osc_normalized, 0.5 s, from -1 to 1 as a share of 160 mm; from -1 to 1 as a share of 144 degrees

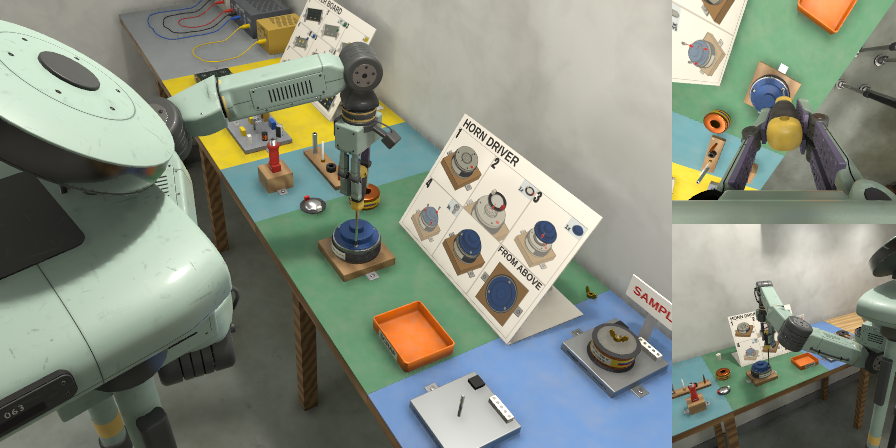R 683 145 231, 1 1 -100, -97 -24 -1, 31. Base. Camera -5 -594 924, 51 60 -62, 76 -65 0

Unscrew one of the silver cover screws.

[0.017, -0.011, 0.001, -0.001, 0.002, 0.445, 1.00, 0.000, 0.000, 0.000]
